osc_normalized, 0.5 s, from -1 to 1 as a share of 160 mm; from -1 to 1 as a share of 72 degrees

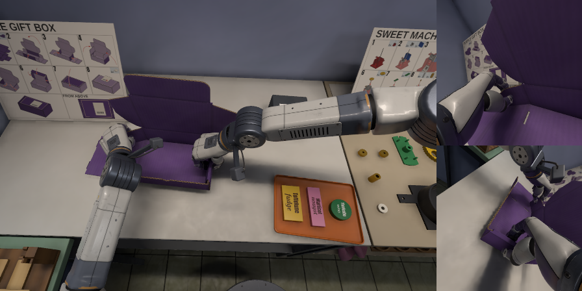R 575 45 40, -1 -6 -100, 43 90 -6, 9, tips 15 31 123, 22 55 122, 6 55 122, -10 44 56, -22 41 52. L 735 248 43, 45 -14 -88, -86 -33 -38, 0, tips 15 -51 121, 22 -61 124, 6 -66 124, -10 -43 56, -22 -42 51. Camera 314 118 631, 47 -18 -87, -31 -95 3

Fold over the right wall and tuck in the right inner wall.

[0.003, 0.002, 0.008, 0.047, -0.026, -0.002, 1.00, 0.000, 0.000, 0.000, 0.000, 0.000, 0.000, 0.000, 0.000, 0.000, 0.000, 0.000, 0.000, 0.000, 0.000, 0.000, 0.000, 0.004, 0.000, 0.000, 0.000, 0.000, 1.00, 0.000, 0.000, 0.000, 0.000, 0.000, 0.000, 0.000, 0.000, 0.000, 0.000, 0.000, 0.000, 0.000, 0.000, 0.000]
